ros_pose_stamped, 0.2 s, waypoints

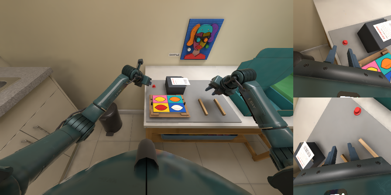R 571 -387 81, 52 2 -85, -49 -82 -31, 35. L 653 -4 87, 59 -39 -71, -55 -84 0, 35. Base. Head 0 46. Camera 110 0 501, 70 0 -72, 0 -100 0
right_pose: {position: {x: 0.5715, y: -0.3868, z: 0.0805}, orientation: {x: -0.918, y: 0.289, z: -0.255, w: 0.090}}
right_gripper: {position: 0.0350}
left_pose: {position: {x: 0.6532, y: -0.0039, z: 0.0874}, orientation: {x: 0.885, y: -0.264, z: 0.367, w: 0.110}}
left_gripper: {position: 0.0348}
base: {forward: 0.0000, left: 0.0000, turn_left: 0.000}
head: {pan: -0.001, tilt: 0.799}

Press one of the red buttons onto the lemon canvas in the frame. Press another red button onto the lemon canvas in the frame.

right_pose: {position: {x: 0.5942, y: -0.4321, z: 0.0799}, orientation: {x: -0.924, y: 0.215, z: -0.316, w: 0.026}}
left_pose: {position: {x: 0.6695, y: -0.0365, z: 0.0821}, orientation: {x: 0.890, y: -0.247, z: 0.369, w: 0.103}}
base: {forward: -0.0001, left: -0.0002, turn_left: 0.000}
